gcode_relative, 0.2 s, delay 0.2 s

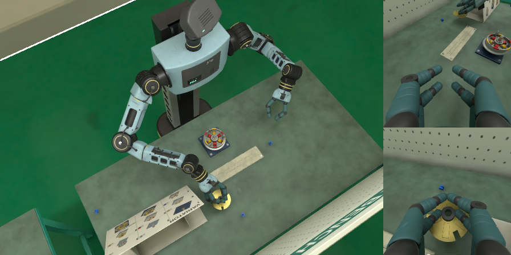R 609 -195 84, 82 24 -51, 29 -96 1, 0, tips 19 -7 130, 19 7 130, -19 22 131, -19 -18 132. L 416 222 138, 44 -63 -64, -82 -57 0, 17, tips 18 17 131, 19 -17 131, -19 -17 131, -19 16 131. Base. Camera 760 -418 1463, -34 19 -92, 52 85 -2

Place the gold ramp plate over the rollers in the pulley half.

T1 G91 G1 X-44.1 Y22.9 Z9.9 A0.2 B0.2 C13.4 S0.0
